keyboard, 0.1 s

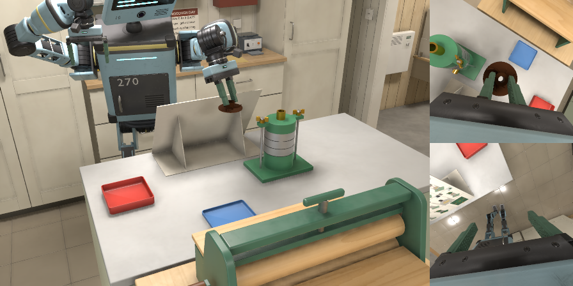R -462 396 1473, 0 100 0, -99 0 -16, 110. L 40 477 1253, 29 90 -33, -75 -1 -66, 27. Base. Camera 794, -1 45 89, 100 2 0

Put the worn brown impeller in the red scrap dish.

L> x27 B 3 -18 1.0
